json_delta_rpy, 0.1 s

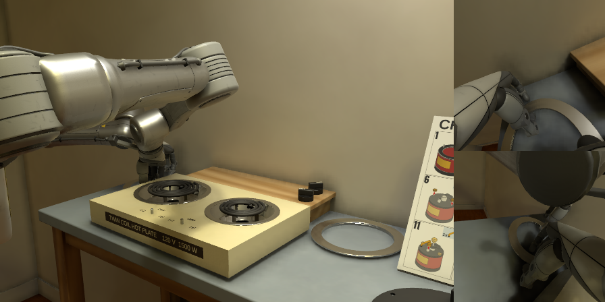R 587 247 5, -11 7 -99, 74 67 -4, 18, tips 16 27 122, 17 75 123, 7 47 81, -11 44 72. L 709 318 5, 1 -12 -99, -94 -33 4, 17, tips 16 -27 122, 17 -74 124, 7 -47 80, -11 -43 71. Base. Camera -81 -773 412, 67 70 -23, 72 -70 -2

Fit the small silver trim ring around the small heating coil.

{"right": {"grip": 0.14, "thumb": {"thumb_x": 1.1, "thumb_y": 3.9, "thumb_z": 0.0}, "index": {"index_x": 1.1, "index_y": -3.0, "index_z": 0.0}}, "left": {"grip": 0.13, "thumb": {"thumb_x": 1.1, "thumb_y": -3.7, "thumb_z": 0.0}, "index": {"index_x": 1.1, "index_y": 4.1, "index_z": 0.0}}}
